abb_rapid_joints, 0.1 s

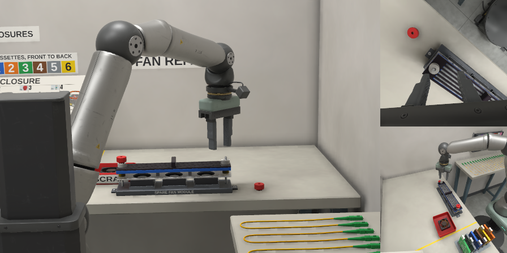R joints 44 22 5 83 -2 75 -83, 450 -345 129, 0 0 -100, -69 72 0, 46. Torso joints 343. Camera -1164 -250 501, 98 -1 -20, -2 -100 -2
MoveAbsJ [43.6,22.4,4.7,82.9,-1.7,74.8,-82.8], vmax, fine, tool0;
g_MoveTo 45.7;
Set_torso [343.4];

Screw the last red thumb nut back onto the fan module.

MoveAbsJ [48.6,25.9,8.5,78.1,-4.0,76.4,-109.5], vmax, fine, tool0;
